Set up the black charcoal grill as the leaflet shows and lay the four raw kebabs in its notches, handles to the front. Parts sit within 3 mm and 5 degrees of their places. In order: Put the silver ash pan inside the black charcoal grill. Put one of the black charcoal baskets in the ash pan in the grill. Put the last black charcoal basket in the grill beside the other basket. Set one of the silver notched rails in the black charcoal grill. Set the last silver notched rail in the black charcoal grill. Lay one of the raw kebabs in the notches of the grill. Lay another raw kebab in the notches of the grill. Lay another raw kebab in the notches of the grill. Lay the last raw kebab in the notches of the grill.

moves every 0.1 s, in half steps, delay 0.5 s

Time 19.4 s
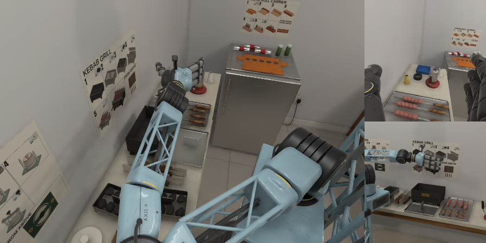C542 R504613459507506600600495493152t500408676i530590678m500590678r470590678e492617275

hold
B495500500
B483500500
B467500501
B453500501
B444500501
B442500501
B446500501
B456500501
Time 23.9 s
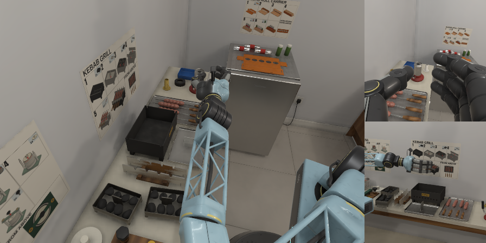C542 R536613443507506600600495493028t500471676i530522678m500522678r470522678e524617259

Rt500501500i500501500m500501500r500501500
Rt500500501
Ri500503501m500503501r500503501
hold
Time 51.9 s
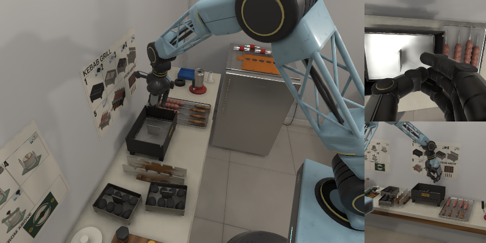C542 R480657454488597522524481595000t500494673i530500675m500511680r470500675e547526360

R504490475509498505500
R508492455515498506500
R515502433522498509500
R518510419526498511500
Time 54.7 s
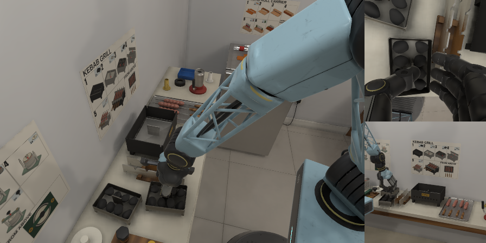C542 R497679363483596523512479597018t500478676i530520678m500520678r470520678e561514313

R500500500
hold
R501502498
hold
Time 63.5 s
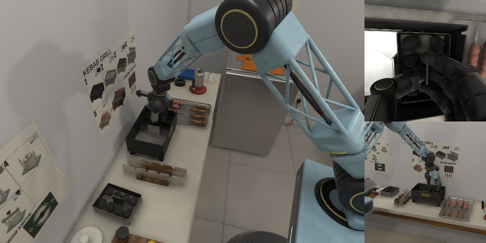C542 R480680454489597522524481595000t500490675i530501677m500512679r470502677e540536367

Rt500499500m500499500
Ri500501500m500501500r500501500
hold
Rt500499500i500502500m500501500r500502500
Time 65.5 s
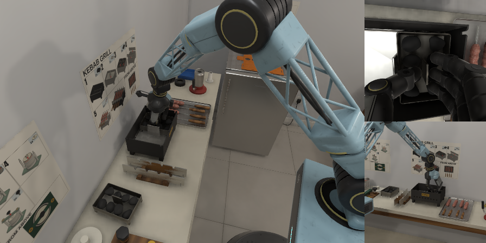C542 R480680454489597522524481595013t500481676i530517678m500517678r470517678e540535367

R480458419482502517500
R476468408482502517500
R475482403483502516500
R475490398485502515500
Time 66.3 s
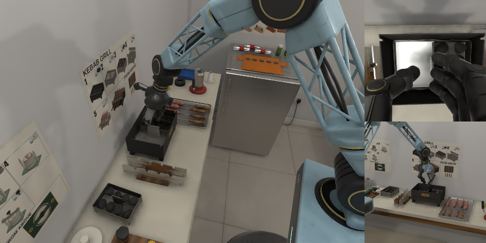C542 R474664431471596507529502596018t500478676i530519678m500520678r470520678e556521365

R472510399498502499500
R472512395502502496500
R470514394504502493500e476504431
R469516395507502490500e474508434
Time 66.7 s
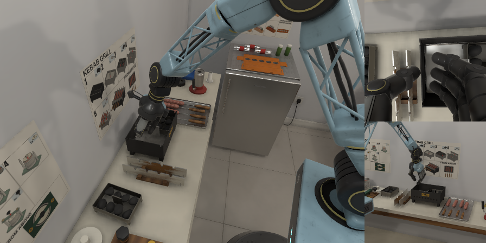C542 R468664410465594502531510595018t500478676i530519678m500520678r470520678e559517359

R469520400509504487500e470514432
R470522398512504486500e467520426
R470528398516502483500e460526422
R472532404517502482500e457532423
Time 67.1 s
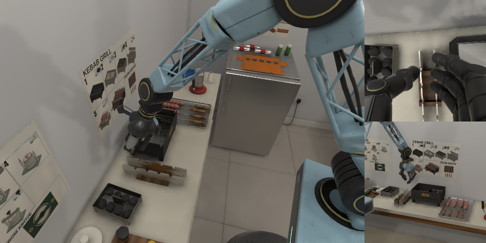C542 R462667389467594503533508594018t500478676i530519678m500520678r470520678e555517347

R473536418516502483500e455540419
R477538431513504484500e456544420
R486530450510502490500e466538437
R491522470508502493500e479526459
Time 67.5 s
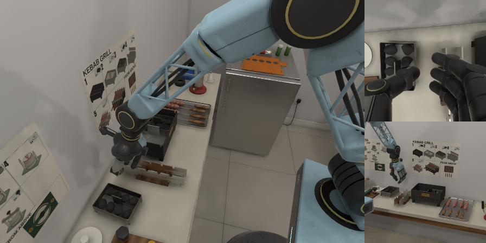C542 R457671369477597511535498594018t500478676i530520678m500520678r470520678e549520333

R497512489e490514481
R499504497e497506494
Re501500498
hold
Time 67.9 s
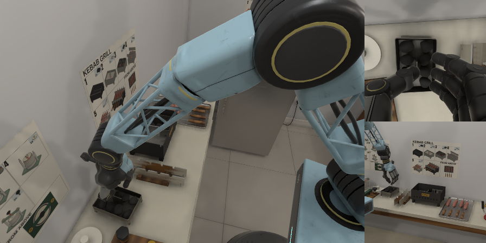C542 R452678355488597520535486592018t500478676i530520678m500520678r470520678e541528319

hold
R503506499498500499500
R504514500498498499500
R507526499
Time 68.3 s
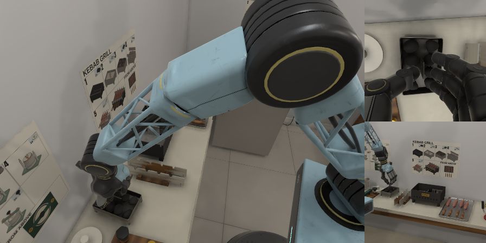C542 R452680354489597522536484592018t500478676i530520678m500520678r470520678e540530316

R507534499
R507536499
R504532500
R500522500
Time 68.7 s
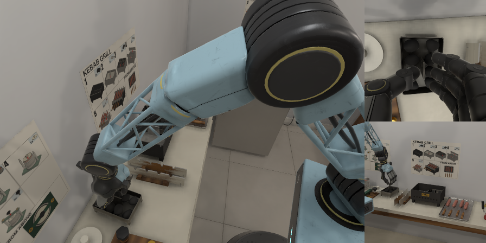C542 R452681353489597521535484592018t500478676i530520678m500520678r470520678e539531316

R500514500
hold
hold
Rt500502500i500498500m500498500r500498500
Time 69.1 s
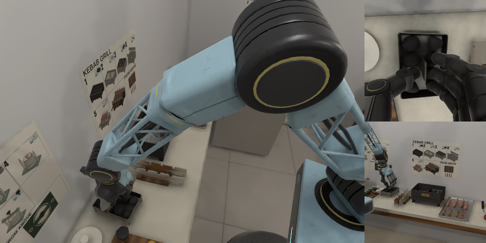C542 R453688353489597521535484592018t500478676i530520678m500520678r470520678e536534316

Rt500506500i500495500m500495500r500495500
Ri500495500m500495500r500495500
Rt500506500i500495500m500495500r500494500
Rt500506500i500495500m500495500r500494500
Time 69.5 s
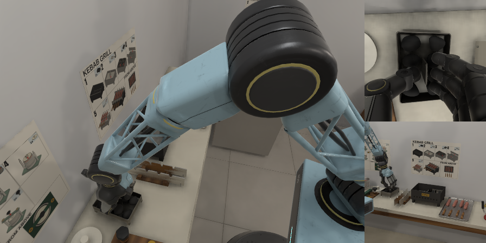C542 R453689353489597521535484592018t500478676i530520678m500520678r470520678e535535316

Rt500506500i500495500m500495500r500494500
Rt500506500i500495500m500494500r500494500
Rt500501500i500499500m500499500r500499500
Rt500505497i500498499m500497498r500498499
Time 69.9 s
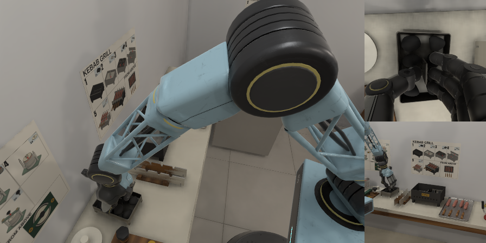C542 R453689353489597521535484592008t500483676i530515678m500515678r470515678e535535316

Rt500510495i500496498m500494497r500497498
Rt500513493i500495497m500492496r500495497
hold
Rt500511495i500496499m500489496r500496499
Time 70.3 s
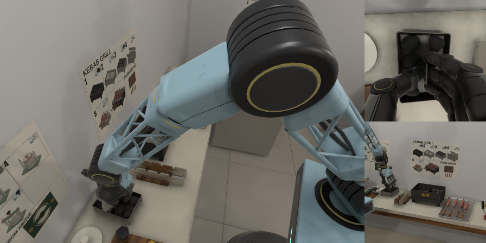C542 R453689353489597521535484592001t500488677i530510678m500512679r470509678e535534316

Ri500498500
hold
Rm500487495
R500494500
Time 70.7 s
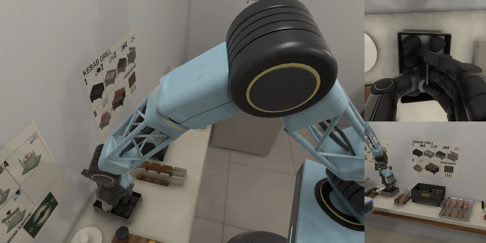C542 R453689353489597521535484592000t500491674i530506676m500513679r470505676e535535316

R500488500
R502470505498498499500
R505450512
R508432527500498500500
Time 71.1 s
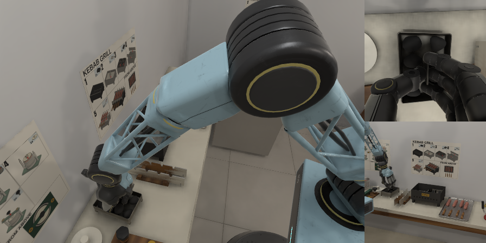C542 R453689353489597521535484592000t500491674i530505676m500513679r470502676e535535316

R512424542
R517426561501498498500
R521434577501496498500
R525444586
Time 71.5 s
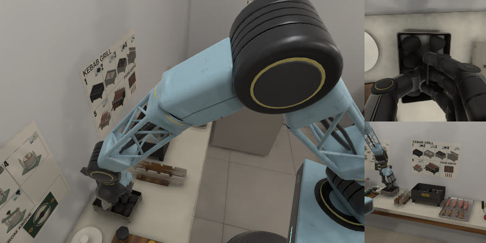C542 R454685354489597520534485593000t500491674i530505676m500513679r470502676e538532318

R526450588502498501500
R526458591502498501500
R526462591501496498500
R526466591501496498500t500509496m500486494
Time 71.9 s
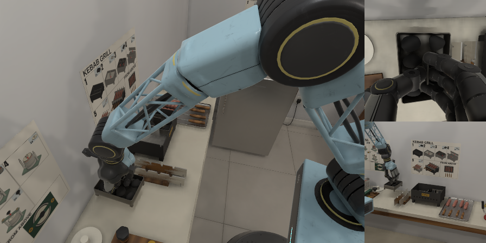C542 R457670365489597520532484593000t500491674i530505676m500513679r470502676e546524324

R525468595
R528470596502498501500
R527474598502496501500
R529480599
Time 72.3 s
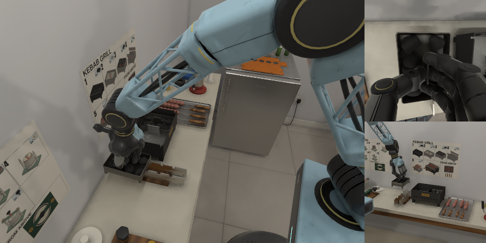C542 R462662383489597521530484594000t500491674i530505676m500513679r470502676e551519333

R529486599503496499500e513498557
R526494593e508502554
R523504580e502506547
R518510559500498500500e498510533
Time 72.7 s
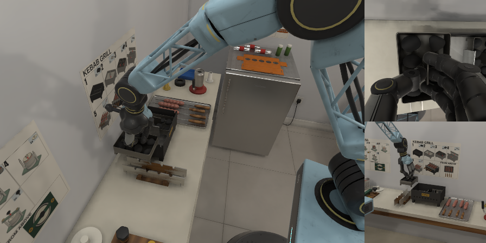C542 R467656402488597521528483595000t500491675i530505676m500513679r470502676e555517342

R512512538
R506508519
hold
hold
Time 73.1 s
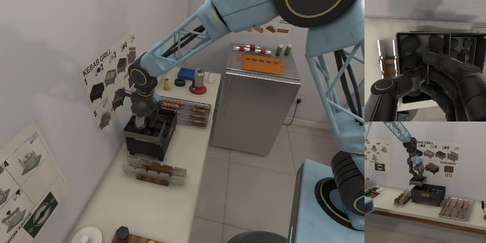C542 R472655421488597521526482595000t500491675i530505676m500513679r470502676e557517353

Rt500508497m500485494
hold
hold
R500500500
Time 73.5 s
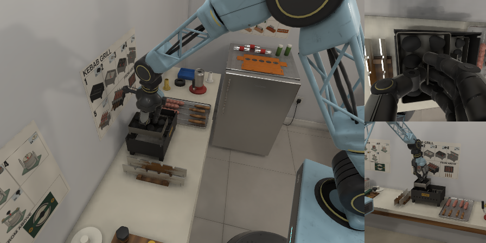C542 R474657426488597521525482595000t500491675i530505676m500513679r470502676e556518356

R500504500
R501514498500502500500
R501524498
R501536498498502499500
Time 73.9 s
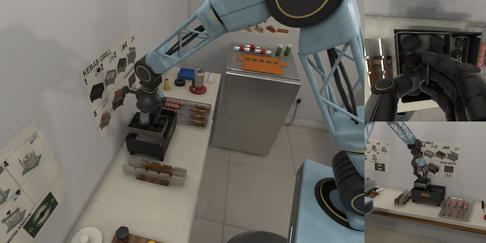C542 R474657426488597521525482595000t500491675i530505676m500513679r470502676e556518356

R500546500m500484493
R500554500
R501558498
R500552500
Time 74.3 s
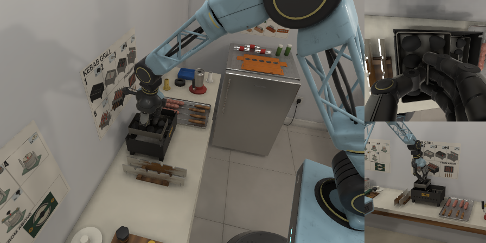C542 R474660426488597521526482595000t500491675i530505676m500513679r470502676e555519356

R500546500
R500534500
R501526498
R500514500
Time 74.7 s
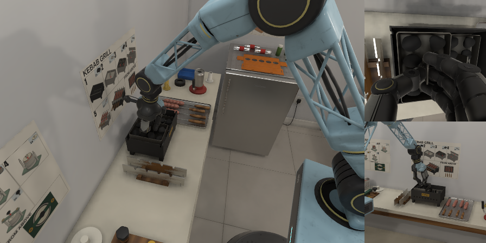C542 R474671426489597521526483595000t500491675i530505676m500513679r470502676e549524358

R502508501
hold
hold
R501502498t500504499m500492497
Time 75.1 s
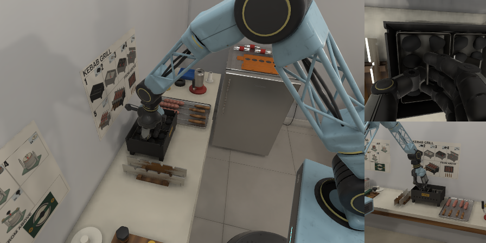C542 R474679426489597521527483595000t500491675i530505676m500513679r470502676e546528360

Rt500499500m500499500
Ri500501500m500501500r500501500
Rt500499500
R500502500t500499500i500502500m500500499r500502500
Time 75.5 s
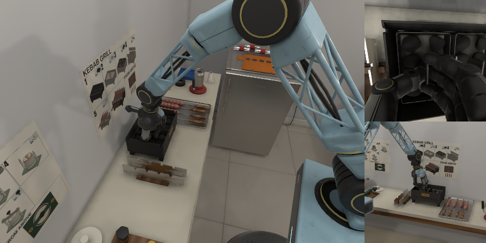C542 R474680426489597521527483595000t500491675i530505676m500513679r470502676e545528360

Rt500499500i500502500m500501500r500502500
Rt500494499i500507500m500504499r500506500
Rt500492500i500511501m500506499r500510501
Ri500512502m500503499r500510502
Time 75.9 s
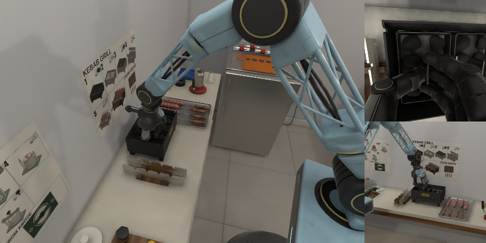C542 R474680426489597521527483595002t500490675i530505676m500515679r470503676e545528360

Rt500496501i500507502m500500499r500508502
Ri500501501m500497500
hold
hold
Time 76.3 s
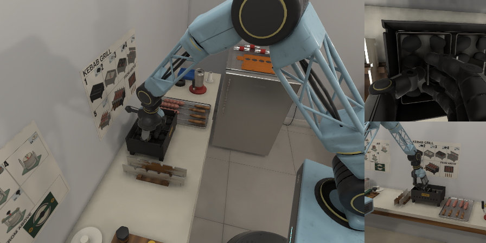C542 R474680426489597521527483595009t500485675i530511676m500518678r470508676e545528360

hold
R500496500501500503500
R501488498
R503474495504500509500
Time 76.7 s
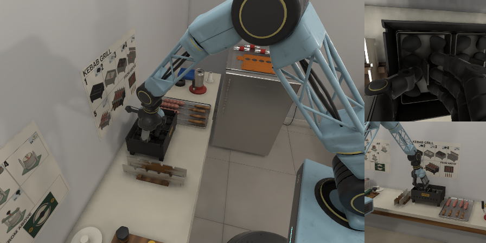C542 R474680426489597521527483595012t500482676i530517678m500517678r470516677e545528360

R506464489509500514500t500498500i500502500m500502500r500502500
R508456477514500521500
R511454463515500526500
R512458448515498526500
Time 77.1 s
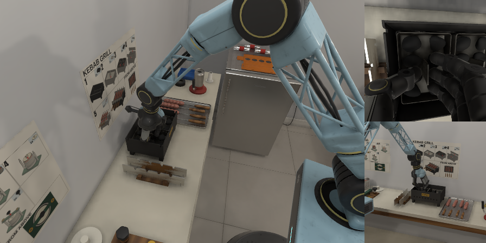C542 R474679426488597521527483595012t500481676i530516678m500516678r470516678e546528360

R516466436515498524500
R515480424511498517500
R515492417507498513500
R515504415501498503500
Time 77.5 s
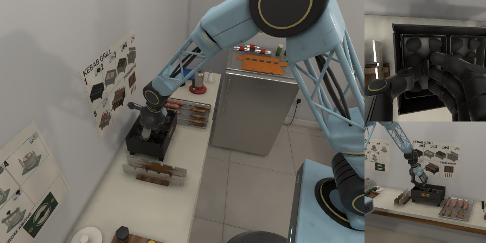C542 R475671422475592529529479593015t500480676i530518678m500518678r470517678e553520353

R515516415496498491500
R512526422488500480500
R507536431485500474500
R506540451482498470500
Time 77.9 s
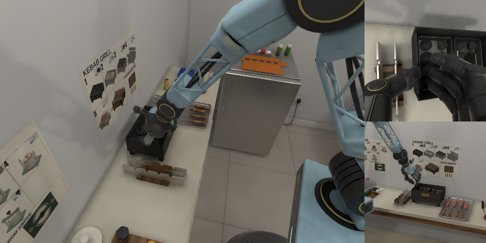C542 R478666408463586536531475592015t500480676i530518678m500518678r470518678e559514338

R505544462480498469500
R501540476481500472500
R500538487484500475500e464526542
R499528493487498482500e472522540
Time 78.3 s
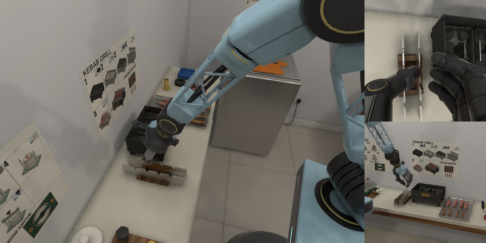C542 R480670392471591530528478593015t500480676i530518678m500518678r470518678e558515330

R499520497490498488500
R498510499494500494500
R500504500
hold
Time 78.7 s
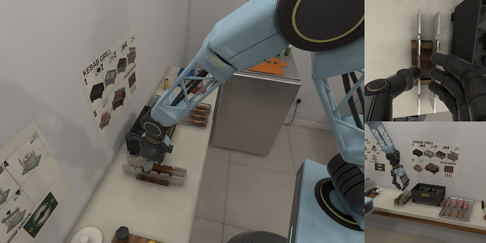C542 R481679385489598518524485596015t500479676i530518678m500518678r470518678e550520335

hold
hold
R500506500
R500512500
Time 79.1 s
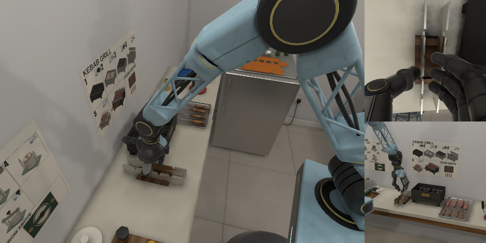C542 R481682385494599514523488597015t500479676i530518678m500518678r470518678e548522338

R500524500
R500532500
R500536500
R500532500
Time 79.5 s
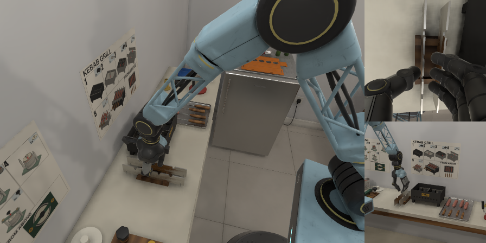C542 R481682385494599514523488597015t500479676i530518678m500518678r470518678e548522339

R500522500500500500500
R500512500
R500504500
hold
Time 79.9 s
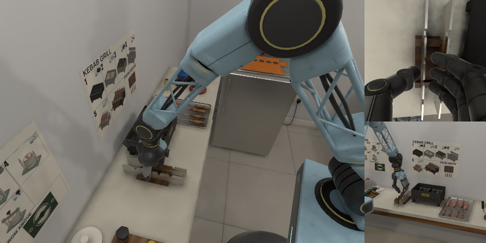C542 R481688385494599514523488597015t500479676i530518678m500518678r470518678e544525339

Rt500504500i500497500m500497500r500498500
Rt500505500i500495500m500495500r500496500
Rt500505500m500495500
Rt500505500i500495500m500495500r500496500
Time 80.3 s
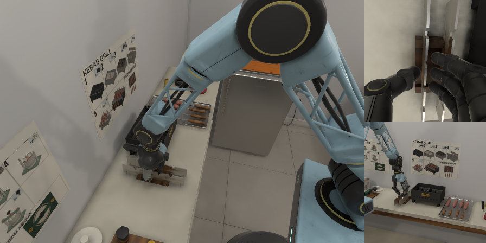C542 R481691385495599514523488597015t500479676i530518678m500518678r470518678e542527340

Rt500505500i500495500m500495500r500496500
Rt500505500i500495500m500495500r500496500
Rt500501500i500495500m500495500r500496500
Ri500500499m500500499r500496501
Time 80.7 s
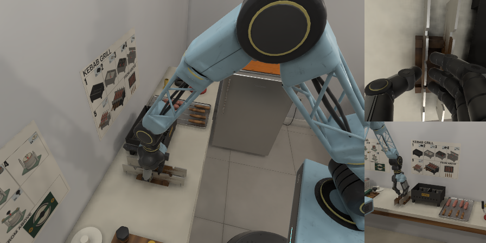C542 R481691385494599514523488597008t500483676i530514678m500514678r470515678e542527340

Rt500502499i500499499m500498499r500501500
Rt500511495i500495498m500495498r500497498
Rt500520491i500490496m500490496r500493496
Rt500525488i500487495m500486495r500488495
